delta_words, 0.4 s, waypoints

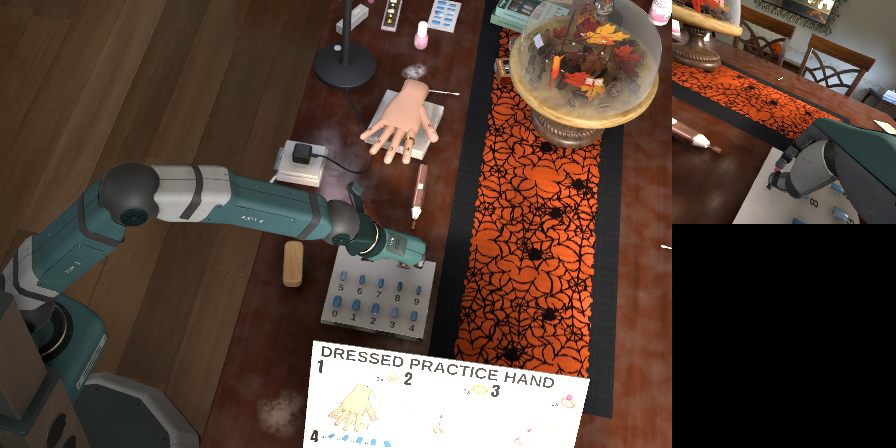R 166 1565 1039, 9 94 33, 97 0 -24, 0, tips 15 36 124, 16 58 125, 6 44 71. Base. Camera 1615, 2 81 58, 100 -2 0

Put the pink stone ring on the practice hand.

R up 7 tipaway 0 open 1t500502499i500499499m500500500 B500500500
